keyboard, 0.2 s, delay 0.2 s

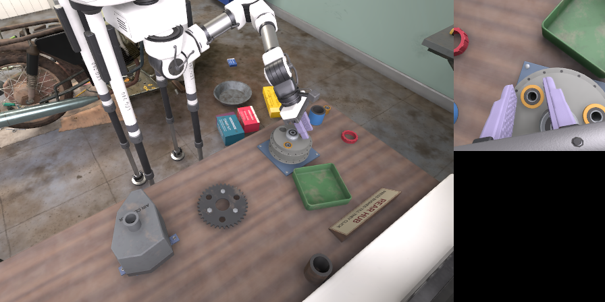R 260 641 632, 50 82 -26, -46 0 -89, 32. Base. Camera 740, 0 76 65, 100 0 0

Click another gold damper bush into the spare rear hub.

> f6
